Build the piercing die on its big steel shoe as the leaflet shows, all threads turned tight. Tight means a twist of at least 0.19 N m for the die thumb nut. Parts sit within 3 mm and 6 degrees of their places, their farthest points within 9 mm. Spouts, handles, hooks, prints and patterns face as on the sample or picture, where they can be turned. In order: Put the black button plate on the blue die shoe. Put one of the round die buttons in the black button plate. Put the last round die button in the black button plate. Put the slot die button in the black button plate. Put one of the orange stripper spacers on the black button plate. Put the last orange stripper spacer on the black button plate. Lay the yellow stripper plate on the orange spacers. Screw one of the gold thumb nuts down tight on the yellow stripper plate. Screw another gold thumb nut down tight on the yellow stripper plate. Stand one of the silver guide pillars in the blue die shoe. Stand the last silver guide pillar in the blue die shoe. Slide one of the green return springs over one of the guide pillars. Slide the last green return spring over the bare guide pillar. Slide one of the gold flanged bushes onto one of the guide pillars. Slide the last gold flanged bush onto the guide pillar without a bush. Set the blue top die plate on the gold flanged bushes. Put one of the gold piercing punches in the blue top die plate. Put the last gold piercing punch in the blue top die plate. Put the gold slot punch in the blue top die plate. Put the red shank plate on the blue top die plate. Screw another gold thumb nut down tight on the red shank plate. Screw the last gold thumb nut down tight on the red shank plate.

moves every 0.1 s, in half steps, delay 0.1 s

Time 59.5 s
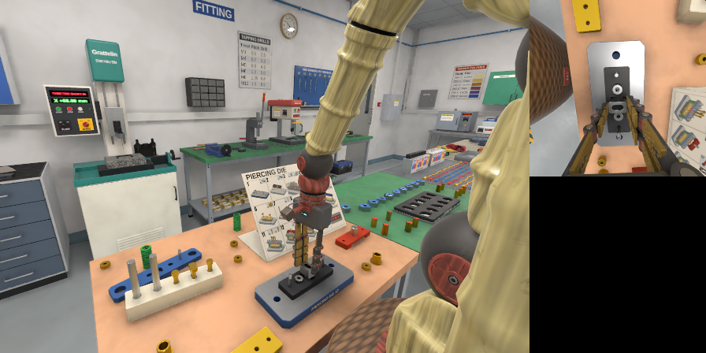C517 R529598385500600500439500580036e552442331

R502498500
R504498500
hold
hold
R502496500
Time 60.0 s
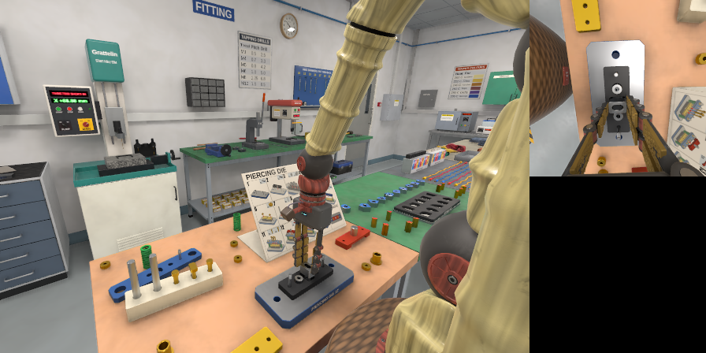C517 R529598385500600500439500579036e552442331

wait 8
R502502498
R502506498
R502508498
R502508500
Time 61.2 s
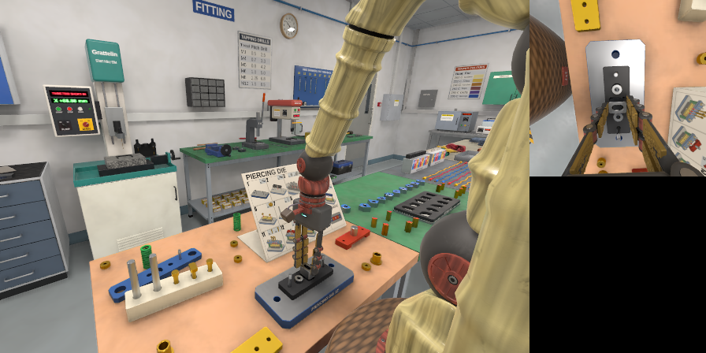C517 R529600385500600500439500580036e551443332

R504514498
R504516498
R502516500
R502514500
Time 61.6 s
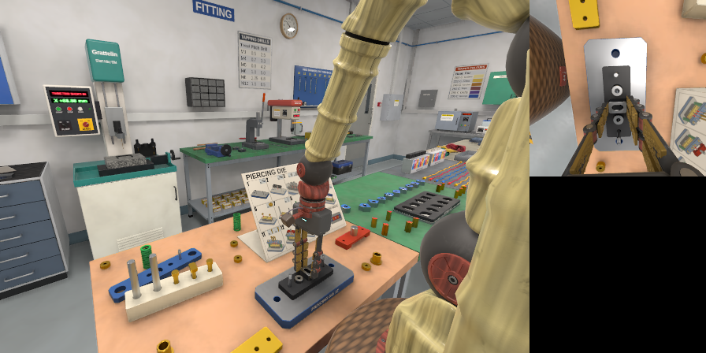C517 R529603385500600500439500580036e550444334

R502512498
R502510498
hold
hold
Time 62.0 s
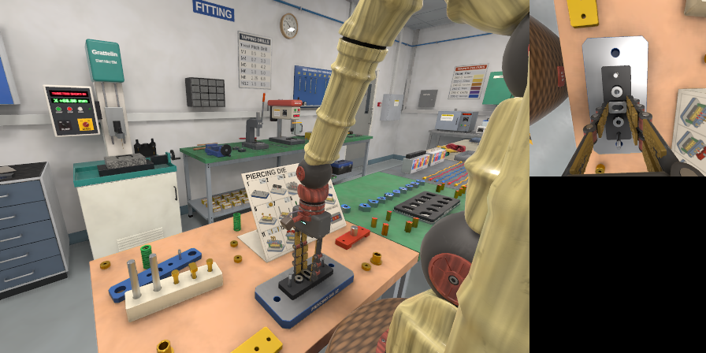C517 R529604385500600500439500580036e550445336

R502508498
R504512498
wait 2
R502504498
R502498498
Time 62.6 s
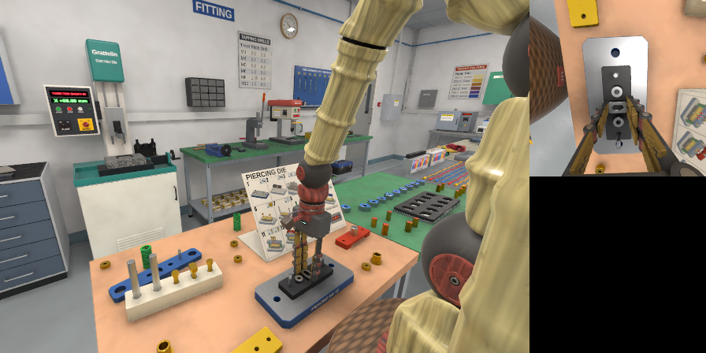C517 R529604385500600500439500580036e549445337

R502496498
hold
hold
hold
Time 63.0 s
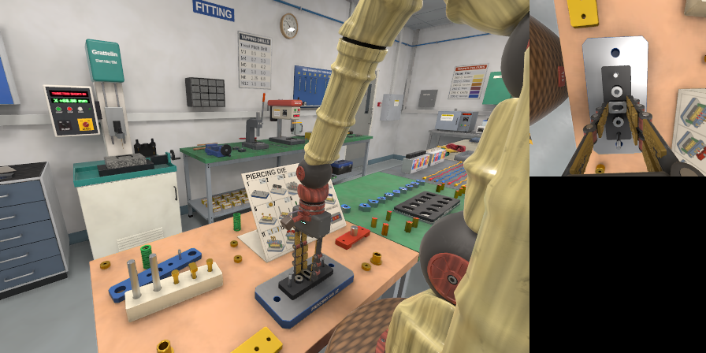C517 R529604385500600500439500580036e550445336

hold
R502494498
hold
hold
R502496498500500500511
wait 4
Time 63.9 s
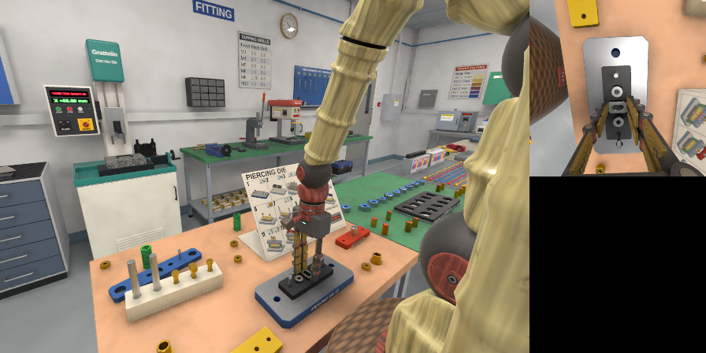C517 R529604385500600500439500580041e550445336

hold
R502494500
R502476500
R496452500
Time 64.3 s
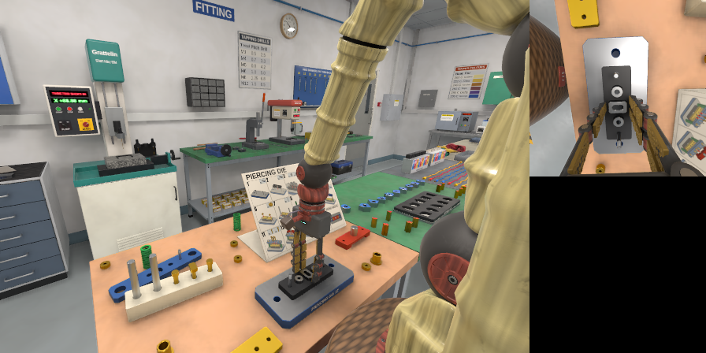C517 R529604385500600500439500580047e550445336

R476430507
R453422517500500500494
R426436528
R408460533
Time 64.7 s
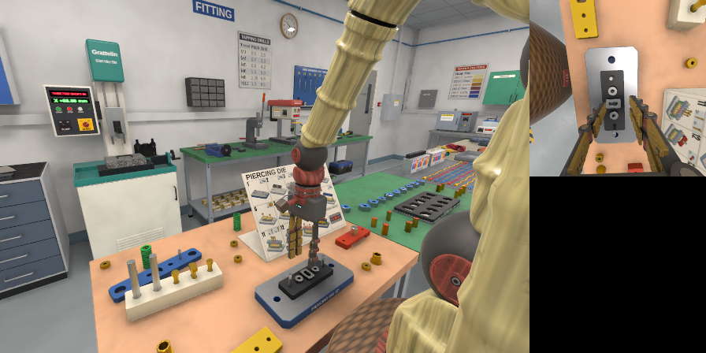C517 R524591386500600501439500580047e552440328

R398482538
R396492540
R398500542
R401502546
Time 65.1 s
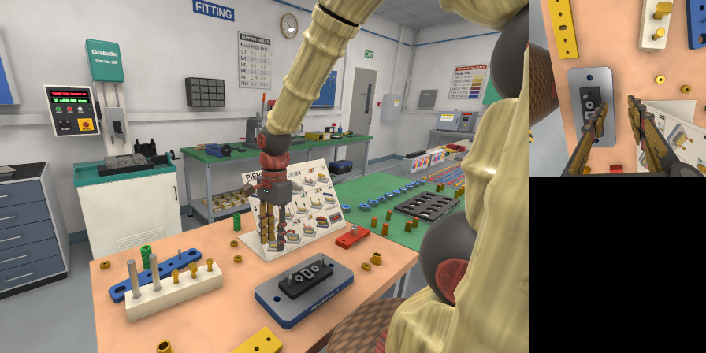C517 R503586394501600500439501580041e543442333

R403502554
R407502562500498504500
R414504569
R418504575
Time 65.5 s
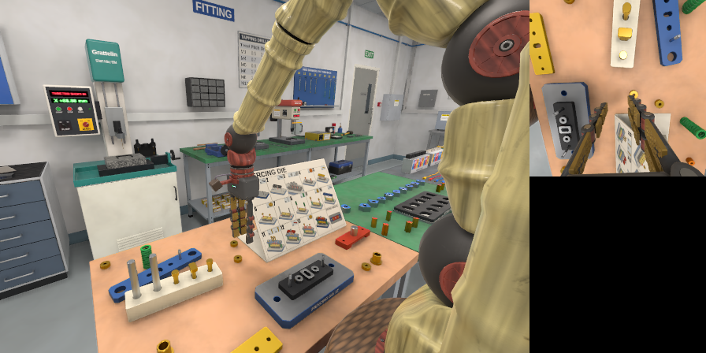C517 R482587404501600499439501579041e531448344

R425504581
R429502584502500502500
R437502590
R443502593
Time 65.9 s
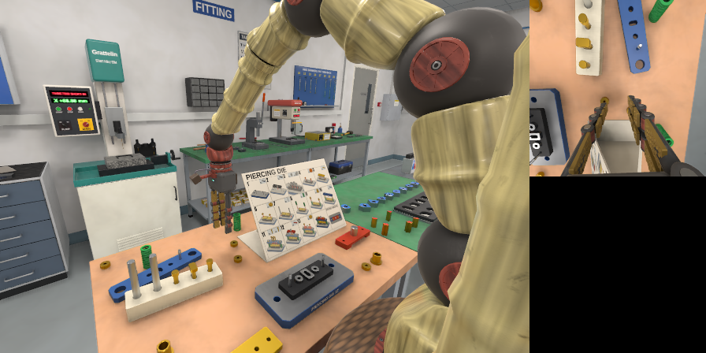C517 R465588421501600499439501579041e520457356

R460502601
R480504603
R510504606
R536504602502498502500
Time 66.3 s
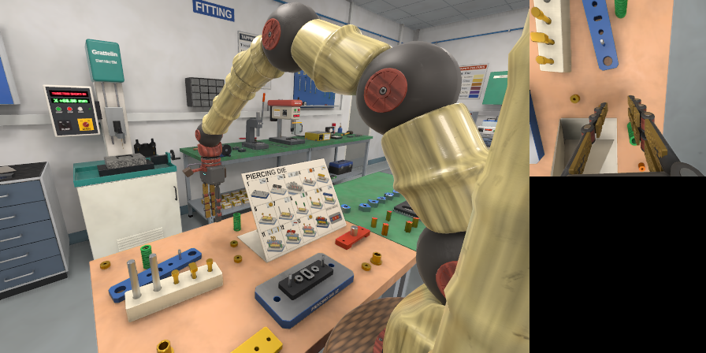C517 R455590441501600499439501579041e513469369

R561502591
R579502578
R590502567
R594500563
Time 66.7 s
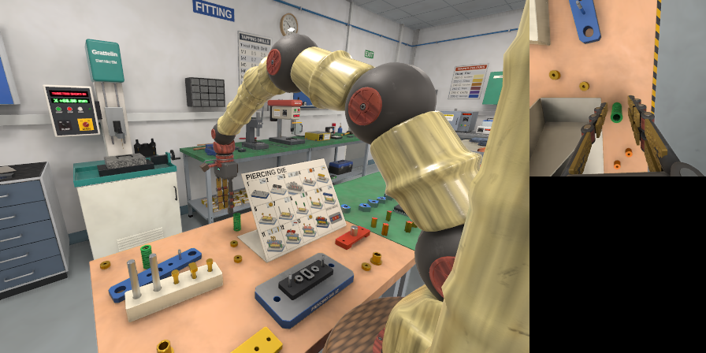C517 R465591461500600499438501578041e517477380

R596500561
R596502561
R596504561
R596504561
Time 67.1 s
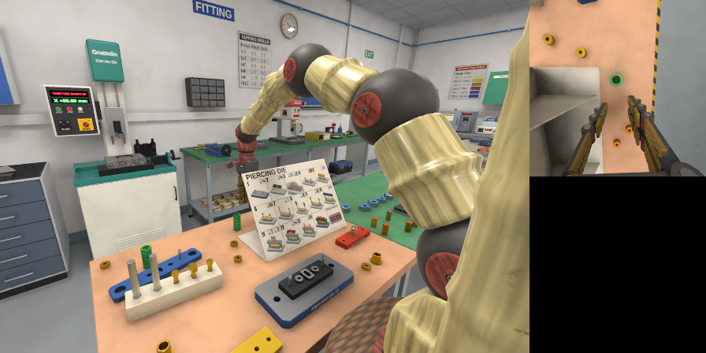C517 R484592475499600500438500578041e526479387

R596506559
R594510559
R589522557
R579534551
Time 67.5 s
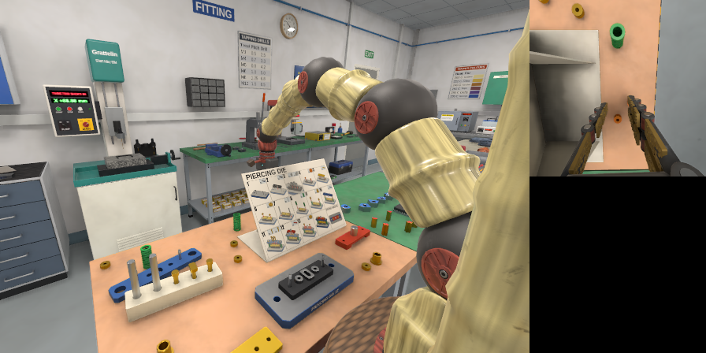C517 R504594488499600500438500578041e535485395

R556542533
R529540516
R510530503502498498500
R502516498
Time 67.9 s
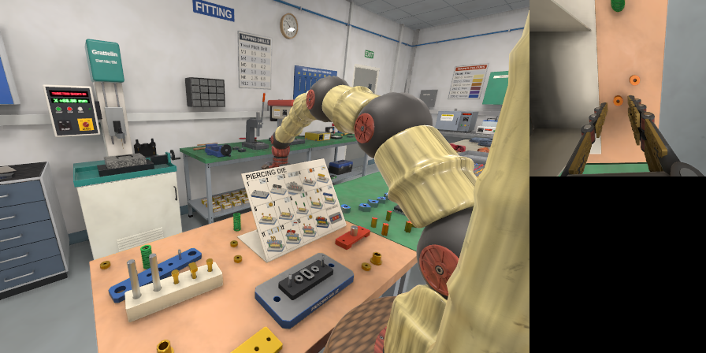C517 R516603497499600499438500578041e540494401

R498504496
R498502496
R500500498
hold
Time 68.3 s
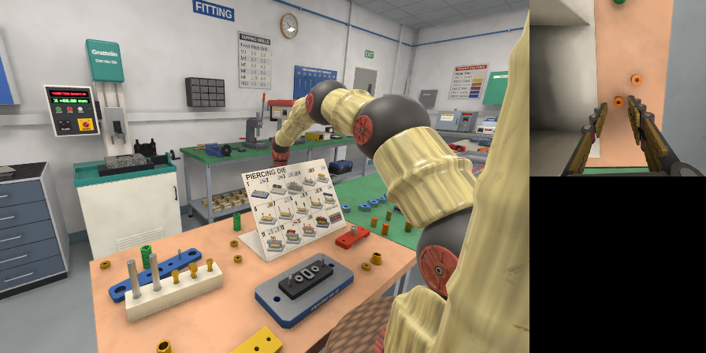C517 R517606497500600500437500578041e540495402

hold
R500496496
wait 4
R498496496
hold
hold
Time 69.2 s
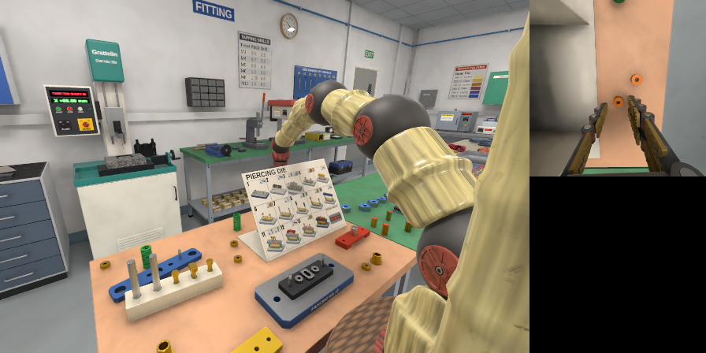C517 R517606497500600500437500578041e540495402

hold
R500512498
R500528500
R500536498
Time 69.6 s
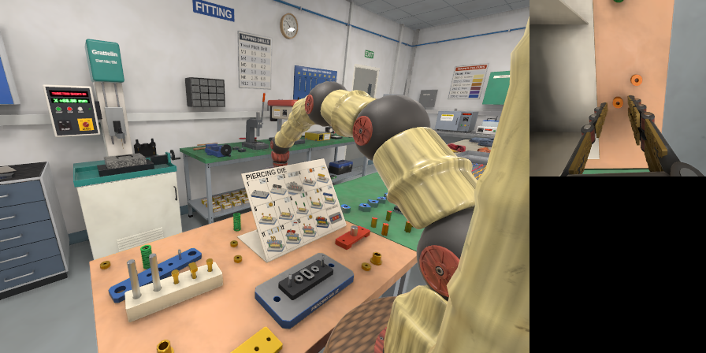C517 R516608497500600500437500578041e540496402

R500528500
R500518498
R500510496
R500502496
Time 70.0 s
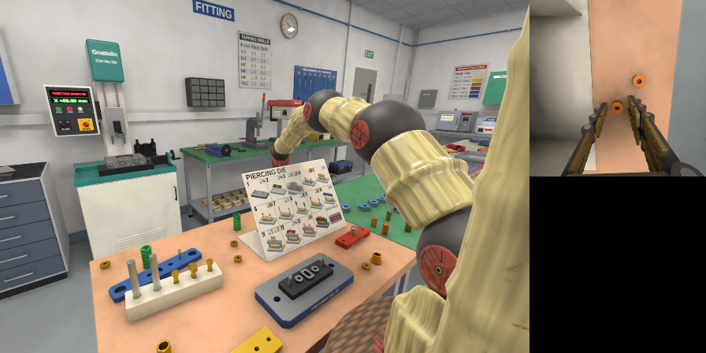C517 R516614498500600500437500578041e540500404

hold
R500496496500500500460
hold
hold
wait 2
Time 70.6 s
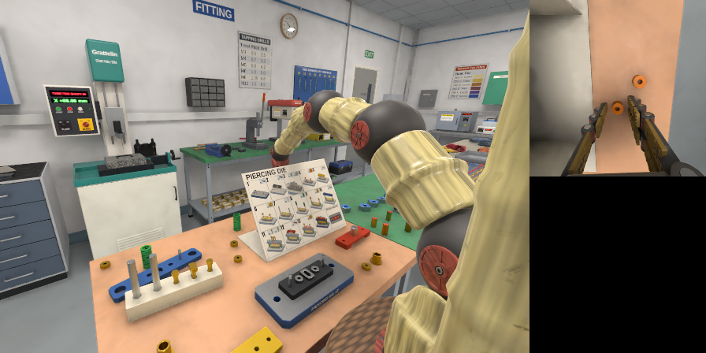C517 R516614497500600500437500578041e540500404

hold
hold
hold
hold
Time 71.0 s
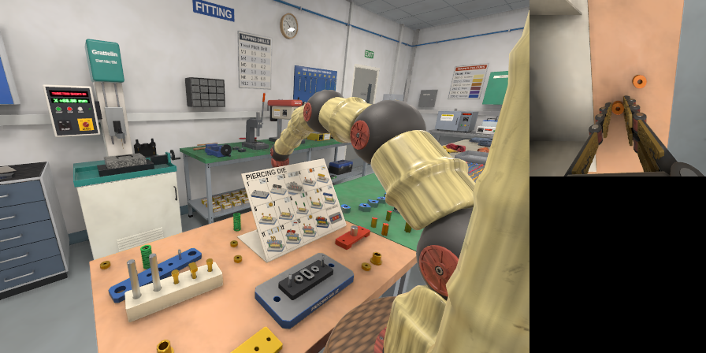C517 R516614497500600500437500578023e540500404

hold
hold
hold
R500476496
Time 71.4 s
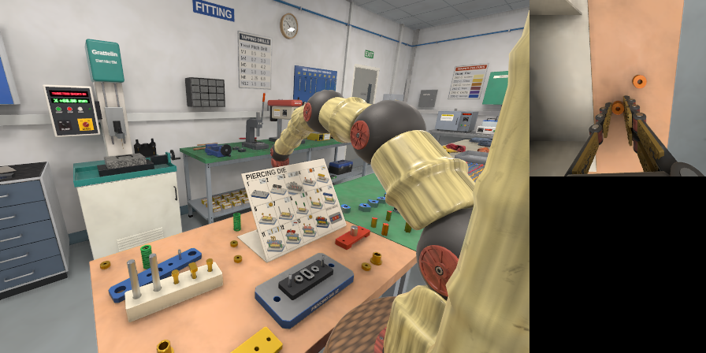C517 R516614497500600500437500578022e540500404

R496454494
R481426485
R464418472
R441424457500498500500
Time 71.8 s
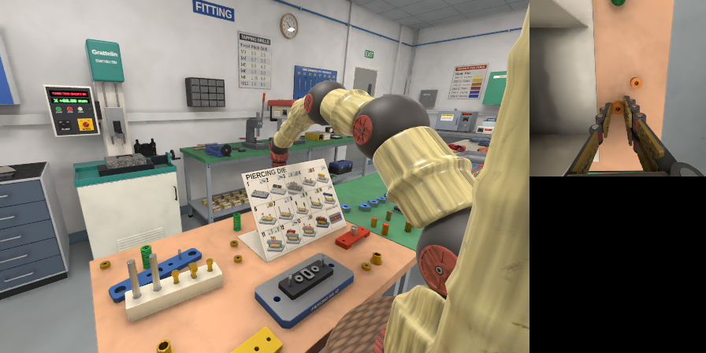C517 R514605496500600500437500578022e539495401

R423444446500496500500
R414464441500496500500
R410478439498496500500
R410488437498496500500
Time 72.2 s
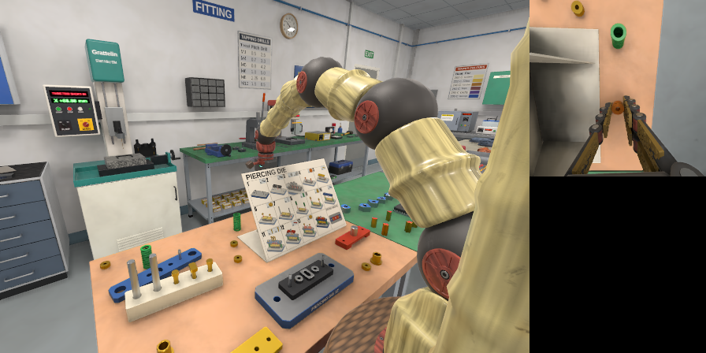C517 R498594485500600501435499576022e533484393

R410490439500494500500
R412490437
R412490437500496502500
R412490437498496502500
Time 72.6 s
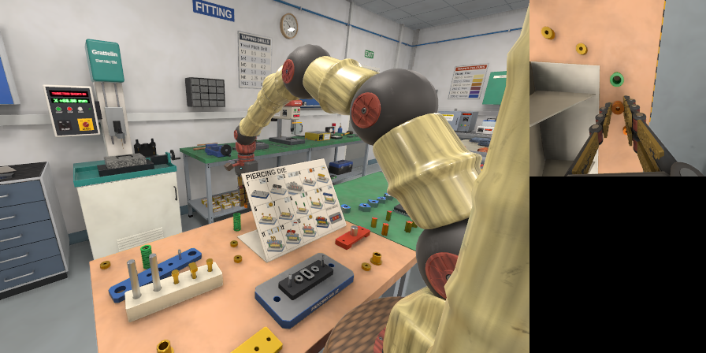C517 R479593471501600501433500574022e524479386

R412490439498494502500
R418492433
R427492424500496500500
R445490413500496500500
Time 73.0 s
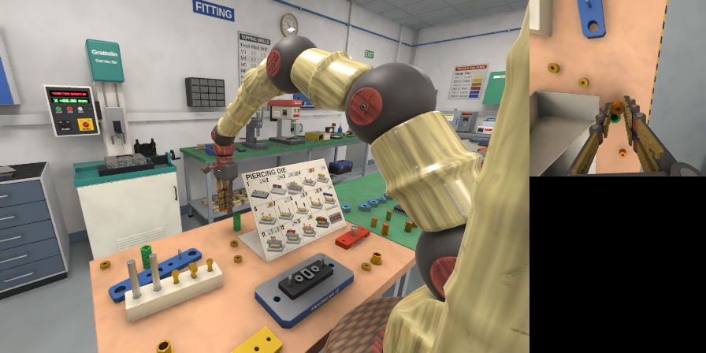C517 R461592458500600500431500572022e515477379

R464488402498494502500
R492488398498494502500
R518488397
R540490401498496500500
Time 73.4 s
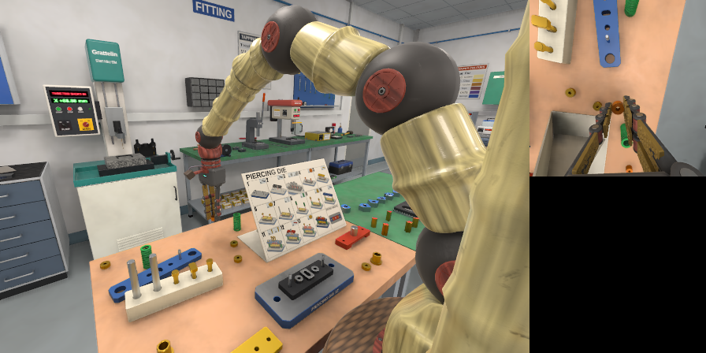C517 R455591437500600501428499569022e513469368

R555492405498496500500
R565494410498496500500
R569492412498496500500
R571490416498494498500
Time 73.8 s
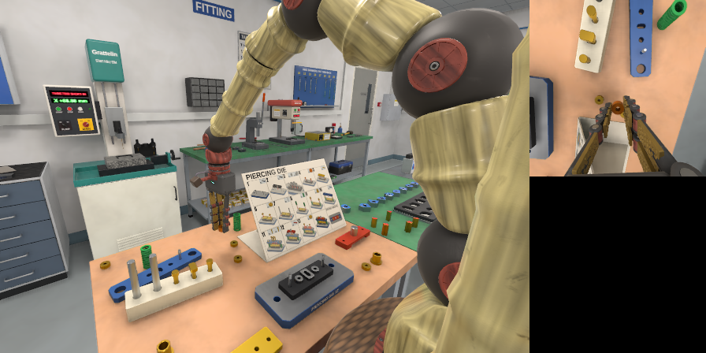C517 R467590418499600501426499567022e520457355

R573492418
R575492419498496498500
R578492421498496500500
R582492425498494500500
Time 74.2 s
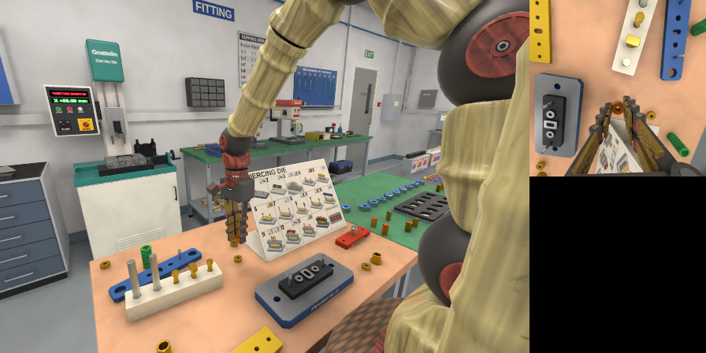C517 R482589401500600501424499565022e531448343

R584492427
R584492431498496498500
R586494433
R586498437500498498500
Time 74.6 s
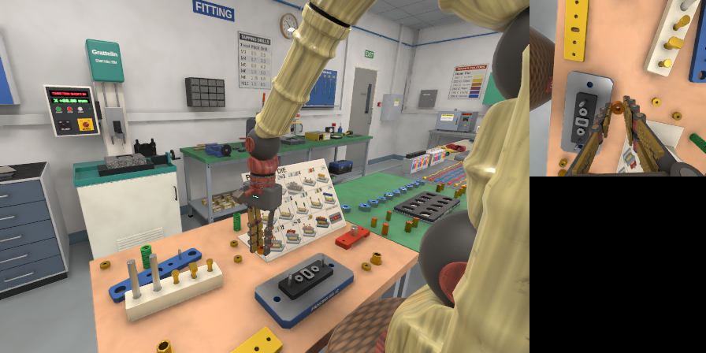C517 R499588386499600500422499562022e542442331

R581504439500498498500
R561512454
R538518472
R517518489
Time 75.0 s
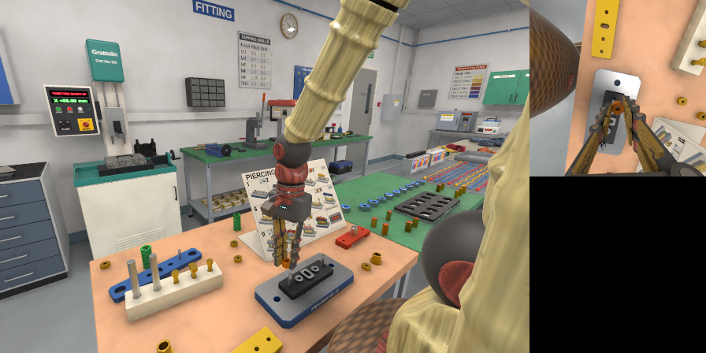C517 R514590375499600501421499561022e552439321

R508514496
hold
hold
hold
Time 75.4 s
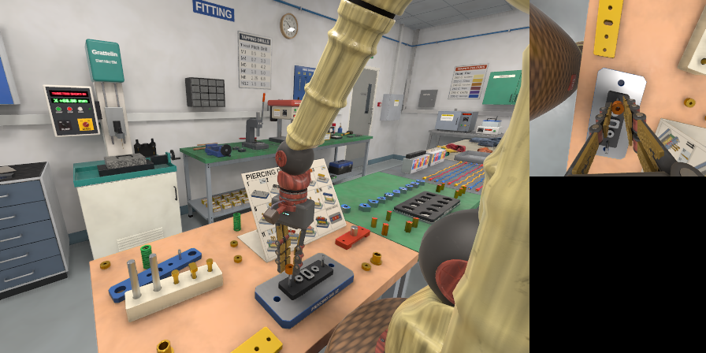C517 R515593374500600500421500561022e551440322

hold
R502498500
R504498504
hold
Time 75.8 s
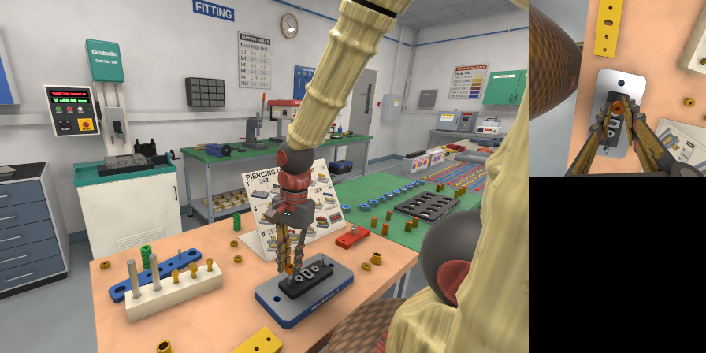C517 R515592374500600500421500561022e551440322

hold
hold
R502498498
hold
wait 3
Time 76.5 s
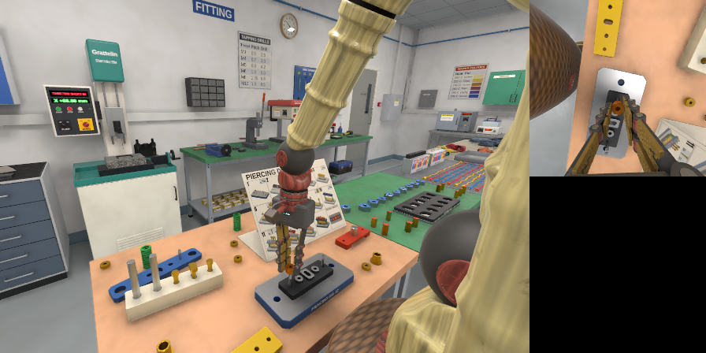C517 R515593375500600500421500561022e551440322

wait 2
R502502500
R502506500
R502510498
R504512498
R504522498
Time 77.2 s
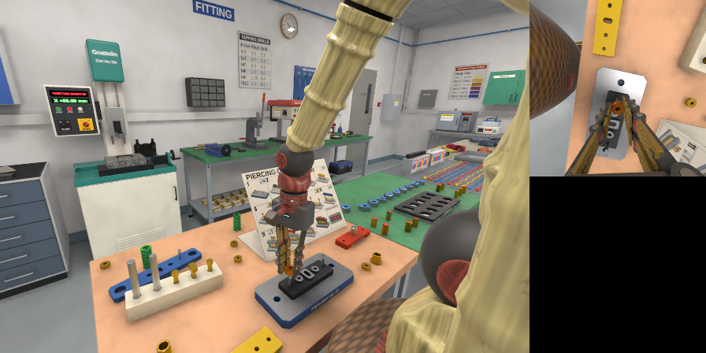C517 R515594375500600500421500561022e550440324

R502530498
R502534500
R502530498
R502522498
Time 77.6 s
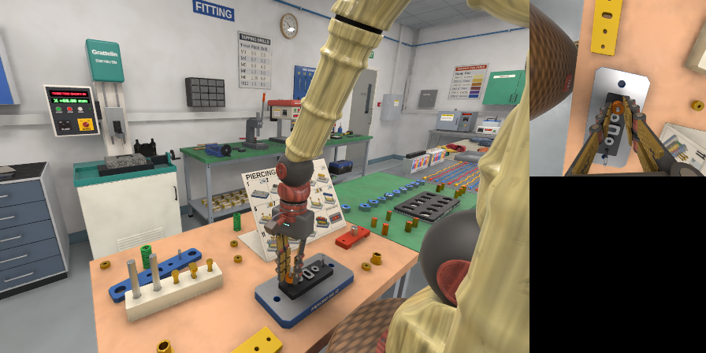C517 R515600375500600500421500561022e547443328

R502512500
R502504500
R502502500500500500500
hold
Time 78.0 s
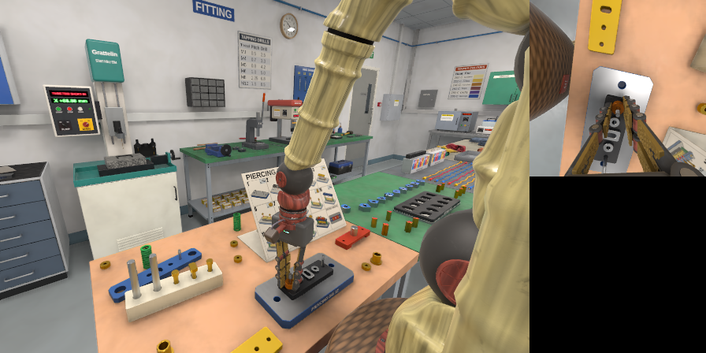C517 R515604375500600500421500561022e545445331

hold
R502500498500500500512
hold
hold
hold
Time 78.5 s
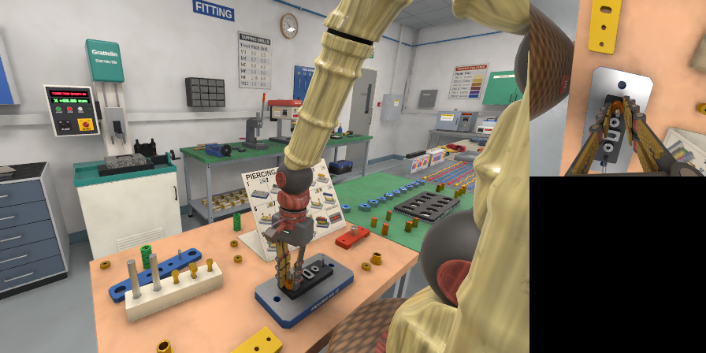C517 R515604375500600500421500561023e545445331

hold
hold
R504486500
R502466500
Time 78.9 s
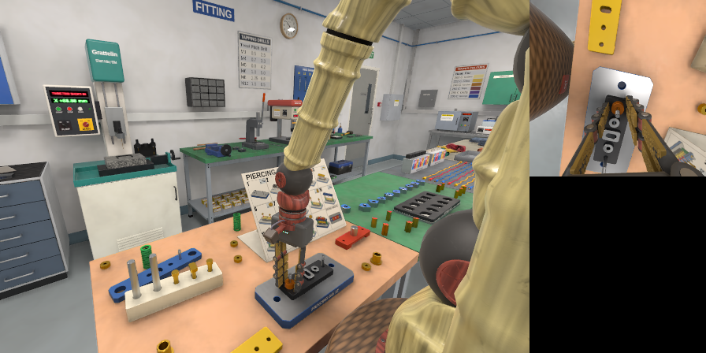C517 R515605375500600500421500561034e545445331

R496438502500498500500
R484412507500494500500
R463408516500488500506
R436426530500484500500
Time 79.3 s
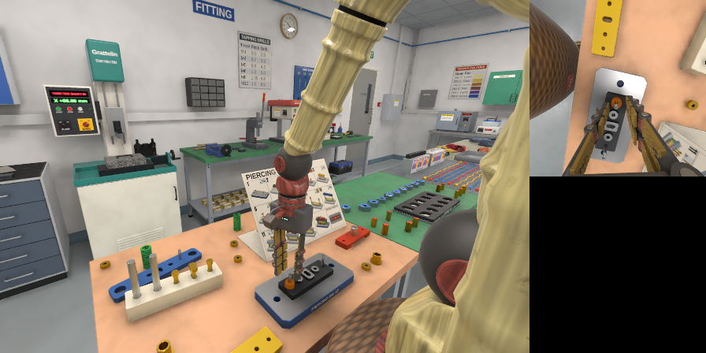C517 R514593375500600500420500560034e550440323

R416452543500478500500
R409472557498474500500
R412482567498472500500
R418484573500472500500
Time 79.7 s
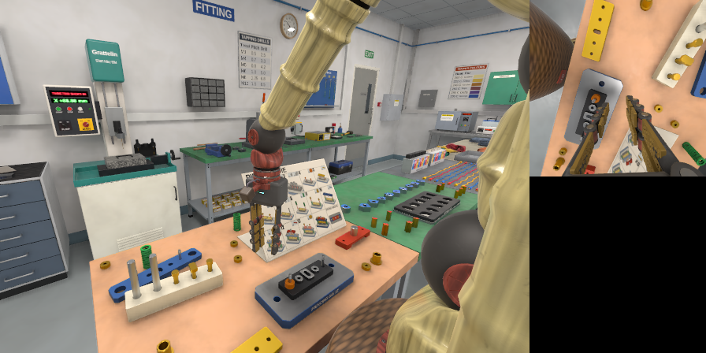C517 R498582383501600500412500547034e545439326

R426482578502470502500
R433482584502470502500
R435484588500472502500
R435484590500472502500
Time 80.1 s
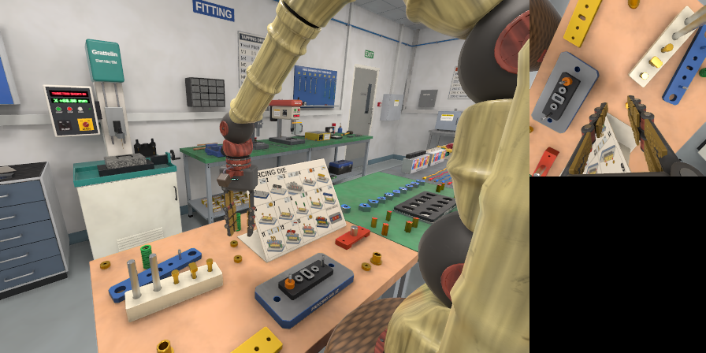C517 R481579399501600500404501527040e534444337

R437484592500472502500
R439484590502472502500
R439484590502472502500
R441484592502472502500
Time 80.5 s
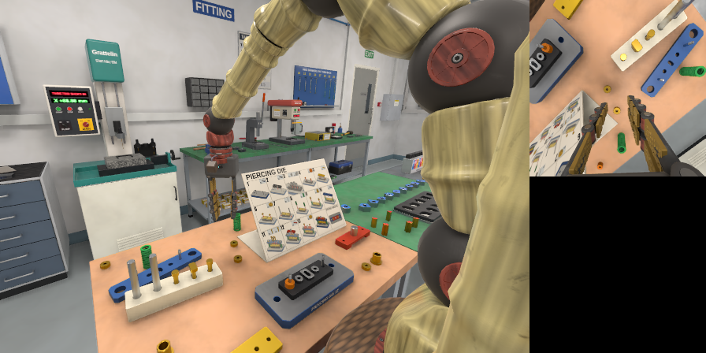C517 R466576419501600499400501507040e524452350

R452482597502472502500
R466482602502472502500
R486480605502472502500
R510480606502472502500
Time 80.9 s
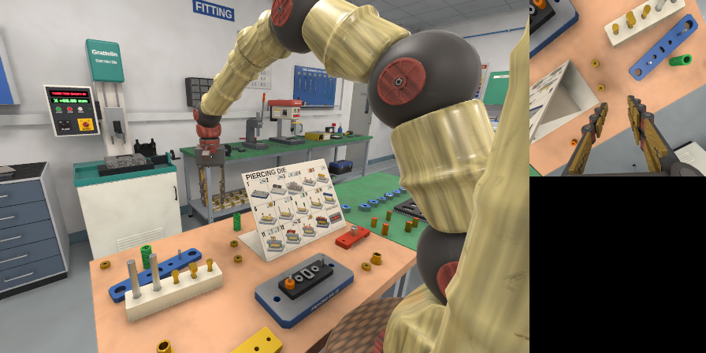C517 R455573439501600500401501486040e516462363

R536480602502470502500
R558482593500470502500
R573482584500472502500
R583484577502472500500
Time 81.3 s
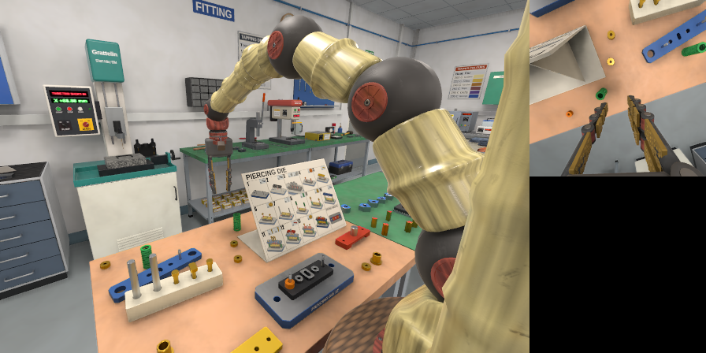C517 R460570461500600499406500465040e517471376

R586484573502472500500
R586484571502472500500
R584490573502472500500
R586500573502472500500
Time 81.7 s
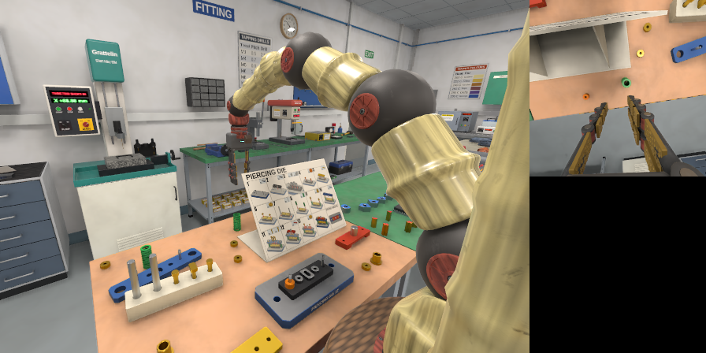C517 R477567477499600500415499447040e524475385

R582520569500472500500
R576544562500472500500
R559570549502472498500
R542590534502474498500
